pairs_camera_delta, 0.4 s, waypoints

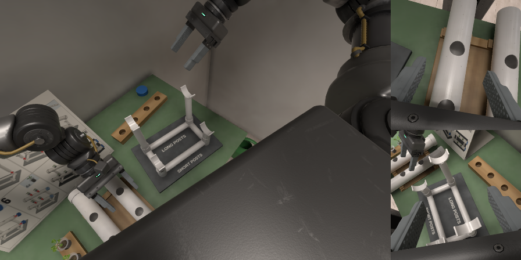R -36 -202 477, -65 64 41, -45 -76 47, 78. L -216 198 526, 49 77 42, -63 64 -43, 74. Base. Head -33 59. Camera 664, 0 -52 -85

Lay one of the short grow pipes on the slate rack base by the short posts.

R: position x=+0 y=+0 z=+0 | L: position x=+6 y=+42 z=+54 rotation rx=-0.5 ry=+0.0 rz=+0.0 | base forward=+0 left=+0 turn_left=+0.0
